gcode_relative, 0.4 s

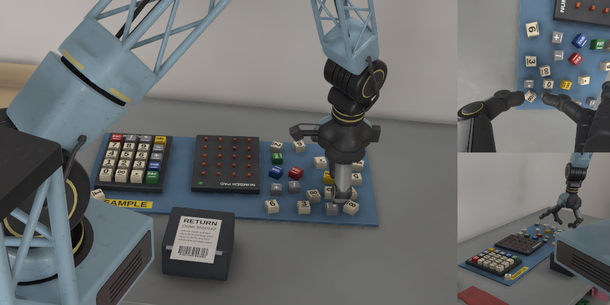R 660 -252 76, 12 6 -99, 91 40 14, 30, tips 0 -28 158, 30 125 157, 0 25 160, -30 125 157. Camera -520 -524 998, 75 32 -58, 41 -91 3

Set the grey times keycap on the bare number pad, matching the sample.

G91 G1 X-0.9 Y-2.2 Z-28.0
